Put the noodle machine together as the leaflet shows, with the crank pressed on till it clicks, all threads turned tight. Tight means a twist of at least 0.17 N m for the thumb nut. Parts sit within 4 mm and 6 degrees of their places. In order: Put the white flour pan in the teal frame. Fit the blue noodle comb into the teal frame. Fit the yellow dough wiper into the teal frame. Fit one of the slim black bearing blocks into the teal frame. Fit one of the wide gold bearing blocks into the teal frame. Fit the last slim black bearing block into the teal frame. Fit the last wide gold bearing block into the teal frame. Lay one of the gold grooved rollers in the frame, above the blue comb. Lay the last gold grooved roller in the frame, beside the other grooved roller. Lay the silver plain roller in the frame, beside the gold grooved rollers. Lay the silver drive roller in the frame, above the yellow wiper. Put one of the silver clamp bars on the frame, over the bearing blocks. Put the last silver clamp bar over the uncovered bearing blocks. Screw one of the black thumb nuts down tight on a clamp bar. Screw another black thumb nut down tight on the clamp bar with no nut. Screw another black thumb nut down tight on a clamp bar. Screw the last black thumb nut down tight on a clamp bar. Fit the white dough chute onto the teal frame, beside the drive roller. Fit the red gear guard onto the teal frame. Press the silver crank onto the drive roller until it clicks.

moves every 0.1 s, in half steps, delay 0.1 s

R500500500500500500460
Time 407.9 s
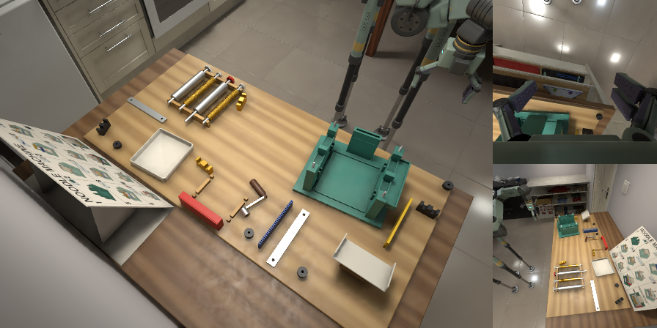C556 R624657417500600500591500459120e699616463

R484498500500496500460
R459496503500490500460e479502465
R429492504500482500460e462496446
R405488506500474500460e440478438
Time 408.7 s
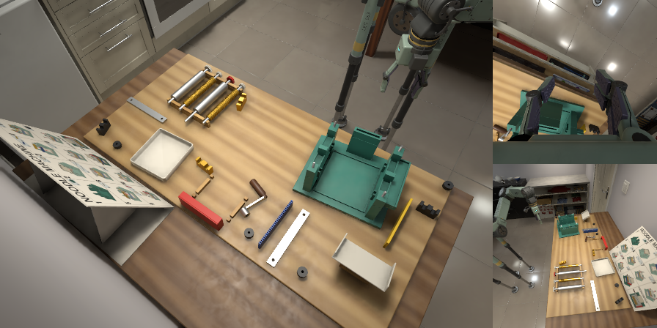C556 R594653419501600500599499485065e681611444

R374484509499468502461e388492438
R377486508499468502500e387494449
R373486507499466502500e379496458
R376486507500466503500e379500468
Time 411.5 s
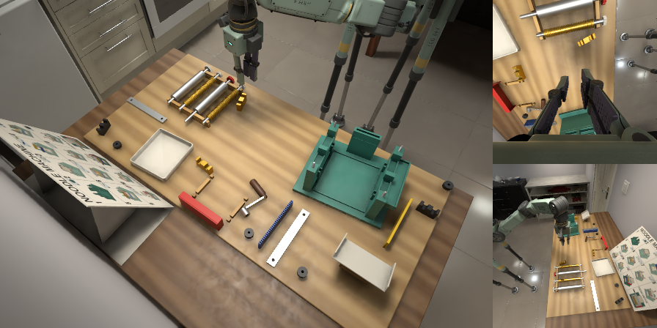C556 R490641420500600500573500568022e575610437

B512468513
B513464514
B513463515
B514460516
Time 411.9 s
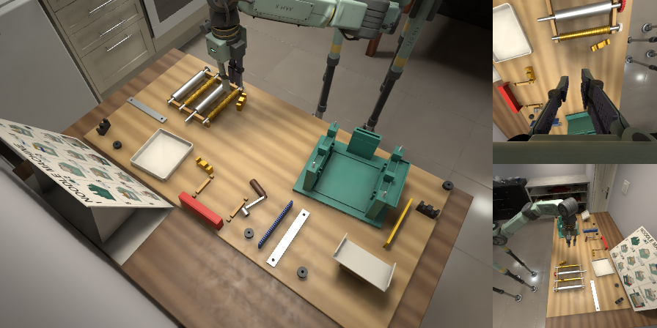C556 R482641416500600500571500570022e565610435

B515459517
B516458517
B516457517
B516457517
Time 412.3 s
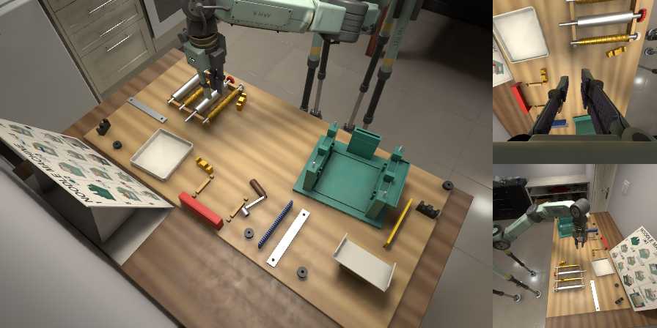C556 R468641408500600500567500574022e552610432

B516456518
B516456518
B516457517
B516457517
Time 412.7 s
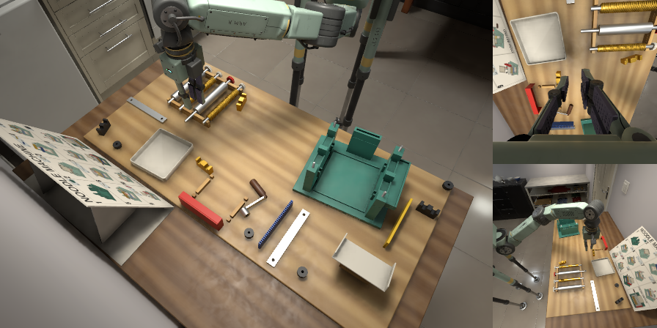C556 R458641400500600500563500577022e538610429

B516457517
B515459517
B514462516
B513464515
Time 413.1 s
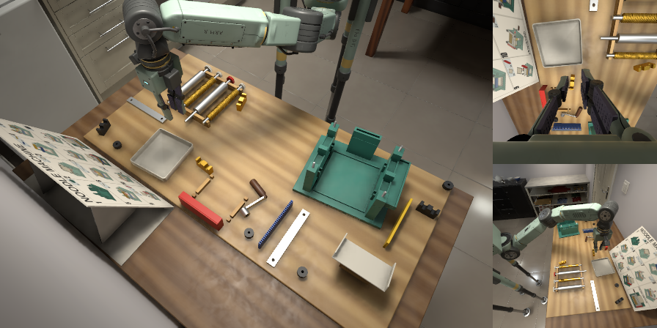C556 R445641391500600500559500581022e525610424

B512466514
B511468512
B510471511
B509474510
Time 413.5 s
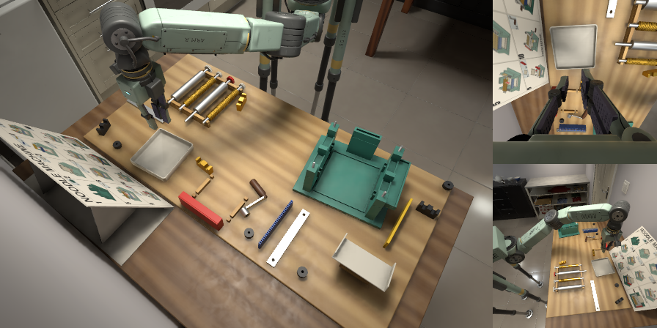C556 R436641384500600500555500583022e515610420

B509477510
B508480508
B506484507
B504487505
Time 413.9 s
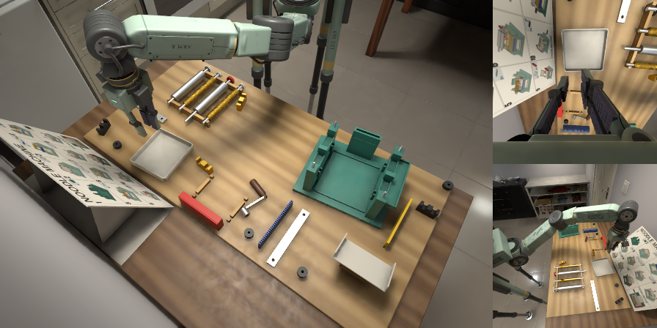C556 R431641378500600500553500585022e508610417

B503491503
B501495502
hold
hold
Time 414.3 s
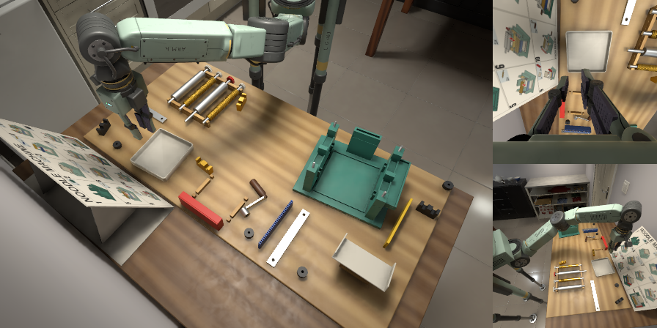C556 R429641377500600500552500585022e505610416

hold
hold
hold
hold
R497520497
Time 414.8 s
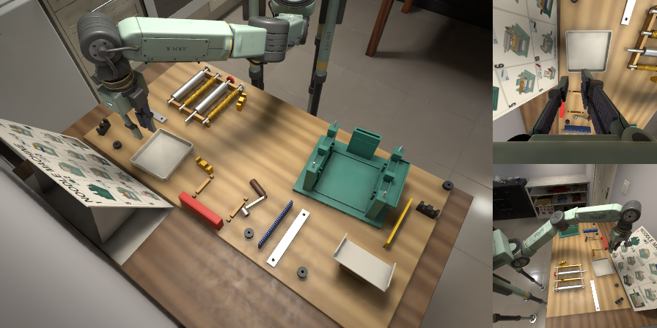C556 R429641377500600500552500585022e505610416

R491542495
R486562491
R483576489500498500500
R483584489
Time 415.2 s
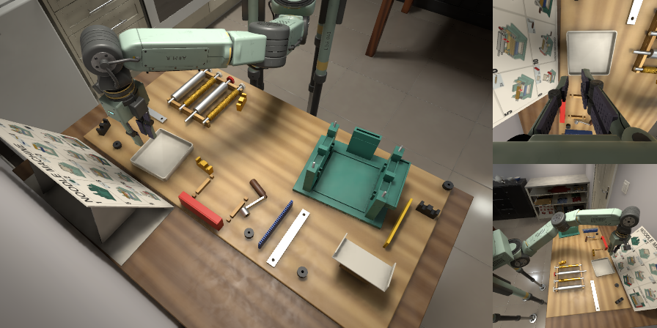C556 R428649376500600500552500585022e506613414

R483584489
R485572490
R488562493
R493542497
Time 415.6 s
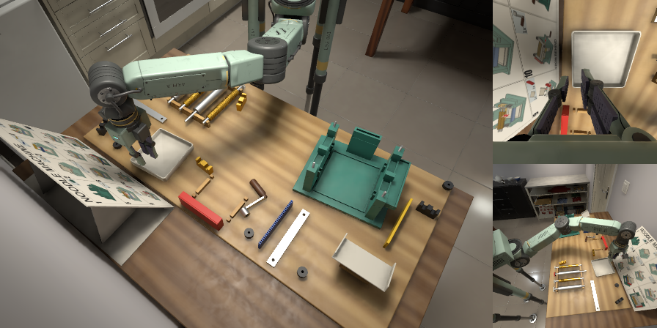C556 R424667374500600500551499586022e505622410

R497530497
R498514499
hold
hold
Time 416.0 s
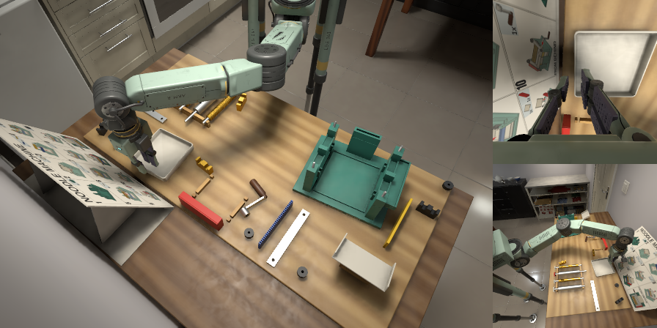C556 R423674373500600500552500586022e505625409

hold
hold
R500524500500498500500
R499546502
R500548500
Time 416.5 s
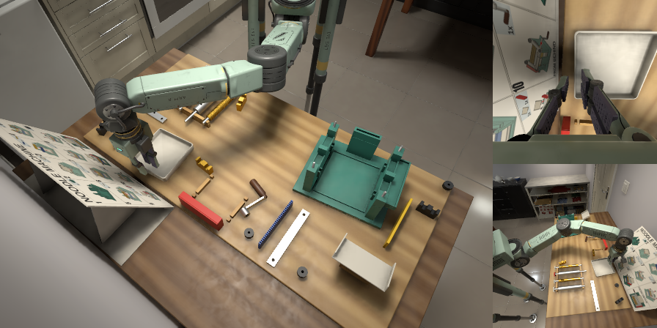C556 R423677373500600500551500586022e505626409

R500530500
R500514500
R500504500
hold
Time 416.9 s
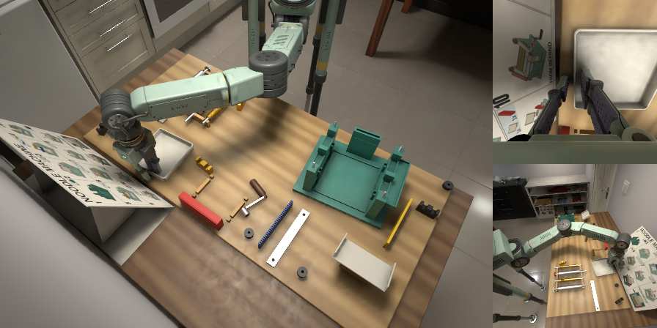C556 R423683373500600500551500586022e506629408

R500500500500500500478
hold
hold
hold
hold
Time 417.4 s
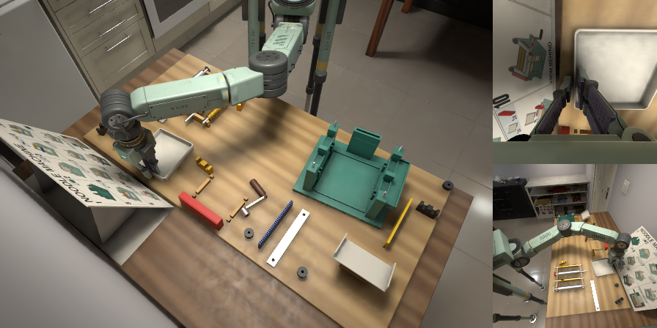C556 R423683373500600500551500586006e506629408

hold
hold
hold
hold
